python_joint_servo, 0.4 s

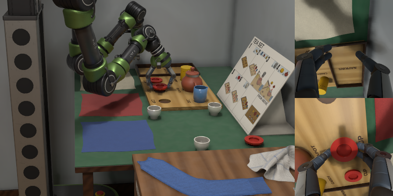R joints -53 15 101 -35 -93 -127, 424 136 41, 0 0 -100, -99 14 0, 58, tips 0 -38 145, 12 39 147, -12 37 146. L joints 26 -7 139 -32 -104 -142, 341 411 103, 0 0 -100, 18 98 0, 59, tips 0 39 145, 12 -38 147, -12 -38 146. Torso joints 521. Base. Camera 159 -1870 763, 10 93 -36, 100 -10 2
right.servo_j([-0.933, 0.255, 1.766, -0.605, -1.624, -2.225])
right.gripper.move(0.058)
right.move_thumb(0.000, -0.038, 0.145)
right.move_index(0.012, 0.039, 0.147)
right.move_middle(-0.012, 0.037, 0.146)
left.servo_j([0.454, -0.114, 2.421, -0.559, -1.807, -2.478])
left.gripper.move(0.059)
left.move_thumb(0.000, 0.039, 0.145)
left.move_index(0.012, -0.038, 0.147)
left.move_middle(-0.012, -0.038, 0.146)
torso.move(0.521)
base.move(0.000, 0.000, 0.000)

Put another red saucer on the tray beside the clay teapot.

right.servo_j([-0.932, 0.243, 1.762, -0.604, -1.612, -2.217])
right.gripper.move(0.044)
right.move_thumb(0.000, -0.031, 0.144)
right.move_index(0.012, 0.033, 0.146)
right.move_middle(-0.012, 0.032, 0.146)
left.gripper.move(0.060)
left.move_thumb(0.000, 0.038, 0.145)
left.move_index(0.012, -0.038, 0.146)
